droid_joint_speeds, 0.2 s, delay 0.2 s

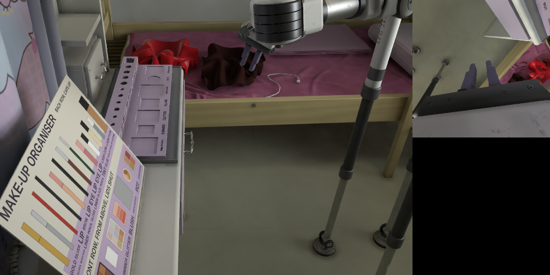R joints -26 91 104 140 116 77 16, 509 -247 233, 21 -18 -96, 69 -67 27, 23. Torso joints 665. Base. Camera 884 899 804, -17 -80 -58, -98 20 2

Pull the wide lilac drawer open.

[-0.45, -0.21, 0.43, -0.29, 0.77, -0.18, -0.36, 0.79, 0.000, 0.000, 0.000, 0.00]
